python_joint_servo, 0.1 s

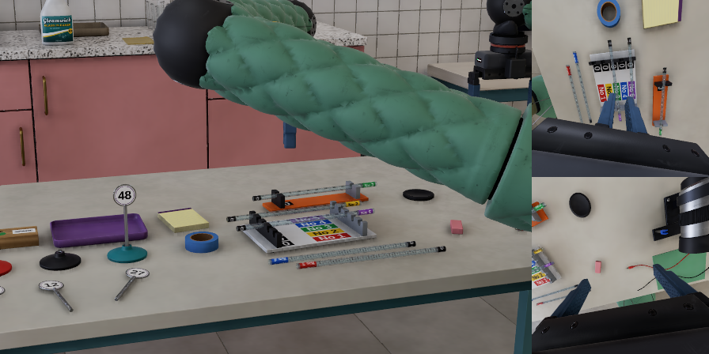R joints 98 23 -84 91 -83 98 -111, 802 24 211, 0 0 -100, 0 -100 0, 110. L joints 122 55 -121 93 107 -85 111, 816 440 181, -1 0 -100, 98 -19 -1, 18. Torso joints 474. Camera -703 850 574, 93 -22 -28, -23 -97 0
right.servo_j([1.710, 0.409, -1.473, 1.589, -1.447, 1.717, -1.946])
right.gripper.move(0.110)
left.servo_j([2.125, 0.966, -2.120, 1.622, 1.863, -1.481, 1.935])
left.gripper.move(0.018)
torso.move(0.474)

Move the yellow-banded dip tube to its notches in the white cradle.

left.servo_j([2.085, 0.930, -2.125, 1.593, 1.856, -1.436, 2.095])
